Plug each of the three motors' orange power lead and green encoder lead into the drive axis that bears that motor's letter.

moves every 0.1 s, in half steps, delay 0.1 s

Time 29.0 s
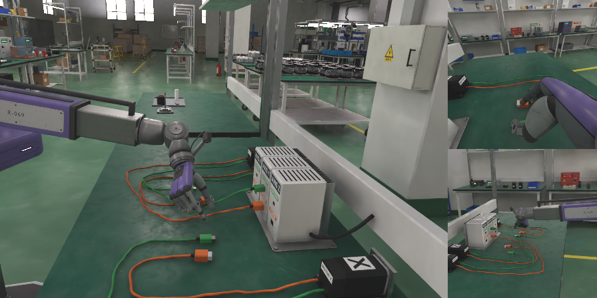C519 R491605430561576477464501407017t515523622i515572623m506537587r492531578l482532571e443566470

R440526435495504491500
R456518453496504495500
R472512469497502497500
R488510483
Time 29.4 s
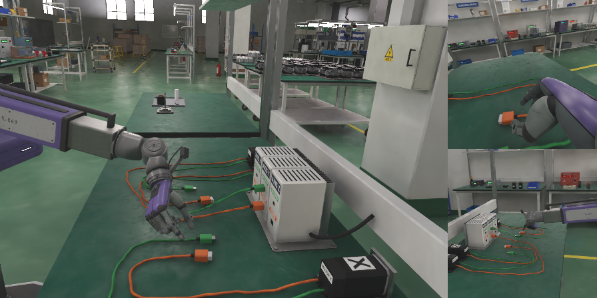C519 R480611417565571473462500408017t515523622i515572623m506537587r492531578l482532571e431573460

R496510487
R502510493500502500500
R501506496
R499502498
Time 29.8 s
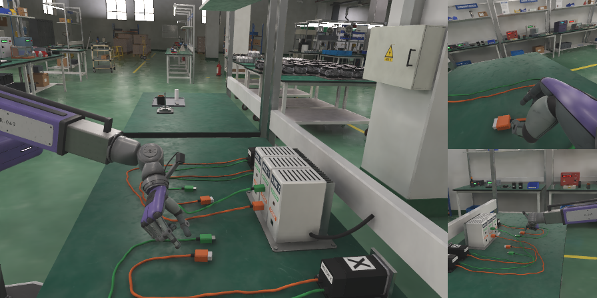C519 R479613415565571472461500408017t515523622i515572623m506537587r492531578l482532571e431574459

hold
hold
R508504500500502500500
R519512500500504500500
R529522499500506500500
